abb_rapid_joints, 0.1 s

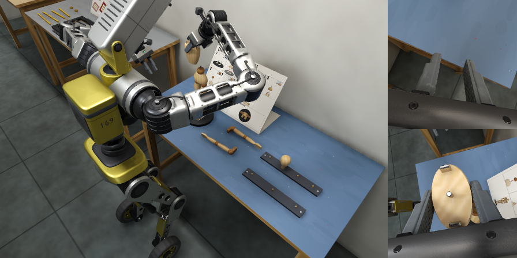R joints 94 24 -71 96 -72 73 -17, 419 58 398, -2 63 -78, 100 2 -1, 49. L joints 46 87 -64 102 -60 58 -75, 383 352 155, 16 -56 -82, -97 -26 -1, 31. Torso joints 416. Base. Camera -257 -738 979, 45 53 -72, 75 -66 -1
T_ROB_R: MoveAbsJ [94.4,24.0,-70.7,95.9,-71.8,73.2,-17.0], vmax, fine, tool0;
T_ROB_R: g_MoveTo 48.9;
T_ROB_L: MoveAbsJ [46.3,87.1,-64.4,101.6,-60.2,58.4,-75.5], vmax, fine, tool0;
T_ROB_L: g_MoveTo 31.3;
Set_torso [416.1];
Set_base [0.0,0.0,0.0];

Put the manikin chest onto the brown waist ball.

T_ROB_R: MoveAbsJ [93.2,22.0,-71.3,94.7,-72.6,72.0,-18.7], vmax, fine, tool0;
T_ROB_R: g_MoveTo 39.6;
T_ROB_L: MoveAbsJ [46.3,87.1,-64.4,101.6,-60.1,58.4,-75.5], vmax, fine, tool0;
Set_base [-0.1,0.0,0.0];
